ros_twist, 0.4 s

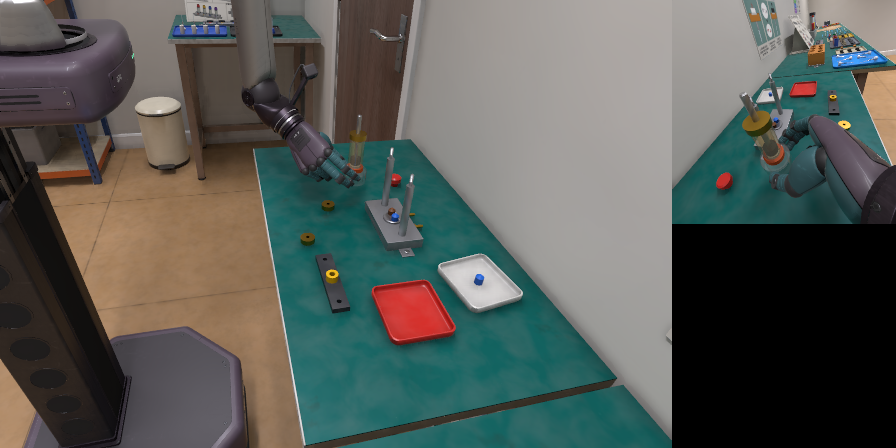R 525 46 67, 75 -3 -67, -4 -100 1, 42, tips 14 18 124, 23 77 125, 6 74 125, -10 42 56, -22 42 51. Base. Camera 306 -677 485, 21 78 -59, 97 -23 5

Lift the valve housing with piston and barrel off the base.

twist: {linear: {x: 0.056, y: 0.096, z: -0.047}, angular: {x: 0.01, y: -0.02, z: 0.00}}
gripper: {position: 0.028}
thumb: {thumb_x: 0.000, thumb_y: 0.000, thumb_z: 0.000}
index: {index_x: 0.000, index_y: 0.000, index_z: 0.000}
middle: {middle_x: 0.000, middle_y: 0.000, middle_z: 0.000}
ring: {ring_x: 0.000, ring_y: 0.000, ring_z: 0.000}
little: {little_x: 0.000, little_y: 0.000, little_z: 0.000}
cmd_vel: {linear: {x: 0.000, y: 0.000}, angular: {z: 0.000}}
